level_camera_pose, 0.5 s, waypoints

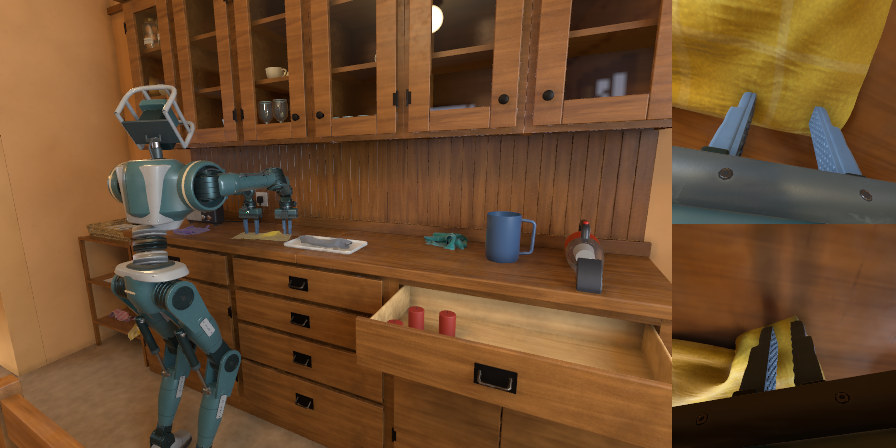R -258 400 1821, 0 100 1, 99 0 -13, 14. L -451 400 1864, 0 100 0, -95 0 30, 50. Base. Camera 599, -1 20 98, 100 3 0
R435600705500600501599500487014 L387600716500600500405500530050 B500500500

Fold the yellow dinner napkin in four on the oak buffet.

R439601703500600500598500479014 L387601716500600500404500529050
